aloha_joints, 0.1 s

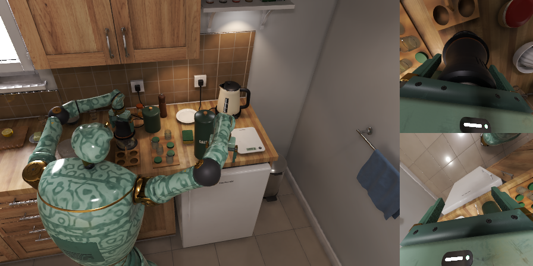R joints 27 136 -20 107 163 -100 29, 319 -498 257, 0 0 -100, 0 100 0, 110. L joints 114 16 -101 70 -108 106 12, 573 84 133, 1 -1 -100, 13 99 -1, 110. Torso joints 297. Base. Camera -591 -523 1215, 74 10 -67, 16 -99 2
[1.987, 0.272, -1.767, 1.221, -1.883, 1.855, 0.201, 1.00, 0.480, 2.371, -0.347, 1.862, 2.851, -1.740, 0.502, 1.00, 0.297, 0.000, 0.000, 0.000]

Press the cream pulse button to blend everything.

[1.971, 0.273, -1.771, 1.223, -1.887, 1.842, 0.207, 1.00, 0.474, 2.371, -0.343, 1.859, 2.852, -1.741, 0.502, 1.00, 0.297, 0.000, 0.000, 0.000]
